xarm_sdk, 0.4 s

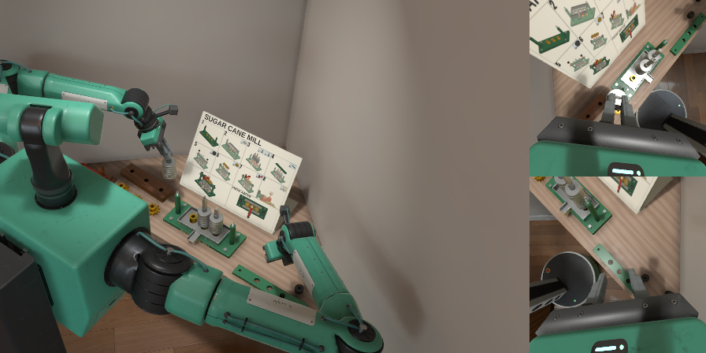R 485 -305 173, 23 33 -92, 83 -56 0, 41. L 572 158 243, 21 -37 -91, -86 -50 0, 11. Base. Camera -395 -699 1443, 63 33 -71, 54 -84 8
right.set_servo_cartesian([485.1, -305.2, 173.3, 180.0, -23.8, 55.6])
right.set_gripper_position(317)
left.set_servo_cartesian([571.6, 158.2, 242.7, 179.9, -25.0, -59.8])
left.set_gripper_position(83)
base.move(0.0, 0.0, 0.0)

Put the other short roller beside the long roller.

right.set_servo_cartesian([484.9, -306.0, 173.0, 180.0, -23.8, 55.6])
left.set_servo_cartesian([558.9, 72.3, 225.1, 179.9, -25.4, -71.6])
left.set_gripper_position(0)
